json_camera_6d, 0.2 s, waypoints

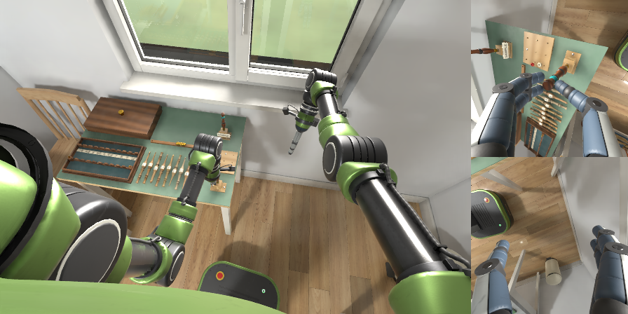R 245 -84 913, 2 42 91, 43 -82 38, 126, tips 0 -75 146, 12 74 147, -12 74 147. L -83 56 948, 3 9 100, -5 100 -8, 16, tips 0 17 145, 12 -16 147, -12 -16 146. Camera 1034, 0 -50 -86
{"right": {"position": [0.245, -0.084, 0.913], "rotation": [-0.903, -0.382, 0.194, 0.428, -0.822, 0.376], "gripper": 0.126, "thumb": [0.000, -0.075, 0.146], "index": [0.012, 0.074, 0.147], "middle": [-0.012, 0.074, 0.147]}, "left": {"position": [-0.083, 0.056, 0.948], "rotation": [0.998, 0.049, -0.032, -0.051, 0.995, -0.084], "gripper": 0.016, "thumb": [0.000, 0.017, 0.145], "index": [0.012, -0.016, 0.147], "middle": [-0.012, -0.016, 0.146]}}

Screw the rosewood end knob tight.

{"right": {"position": [0.245, -0.084, 0.914], "rotation": [-0.907, -0.380, 0.183, 0.421, -0.825, 0.378], "gripper": 0.126, "thumb": [0.000, -0.075, 0.146], "index": [0.012, 0.074, 0.147], "middle": [-0.012, 0.074, 0.147]}, "left": {"position": [-0.081, 0.055, 0.948], "rotation": [0.823, -0.491, 0.286, 0.516, 0.857, -0.013], "gripper": 0.016, "thumb": [0.000, 0.016, 0.145], "index": [0.012, -0.015, 0.147], "middle": [-0.012, -0.016, 0.146]}}
